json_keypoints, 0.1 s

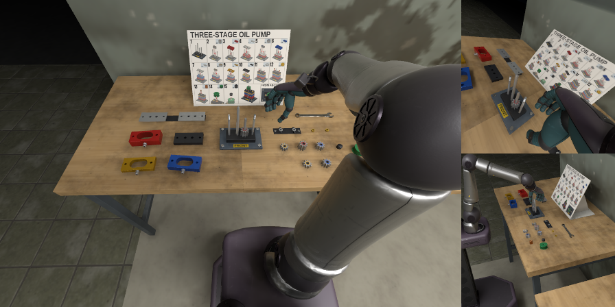R 490 15 156, -14 23 -96, 84 54 0, 46, tips 15 16 124, 21 77 125, 4 78 125, -12 78 122, -28 80 109. Camera 13 155 595, 57 1 -82, 2 -100 0
{"arm": {"points": [507.1, -12.5, 272.1, 462.1, -3.2, 156.4, 517.7, 32.7, 156.5], "thumb": [15.3, 16.3, 124.1], "index": [20.6, 77.3, 124.9], "middle": [4.2, 77.8, 125.1], "ring": [-12.5, 77.9, 121.9], "little": [-28.1, 79.7, 109.5]}}

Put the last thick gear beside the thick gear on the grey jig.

{"arm": {"points": [500.2, -79.5, 250.3, 453.0, -67.1, 135.8, 508.6, -31.3, 135.9], "thumb": [15.1, 16.4, 124.1], "index": [20.7, 78.1, 125.1], "middle": [4.2, 78.2, 125.3], "ring": [-12.5, 77.3, 121.8], "little": [-28.0, 79.8, 109.4]}}
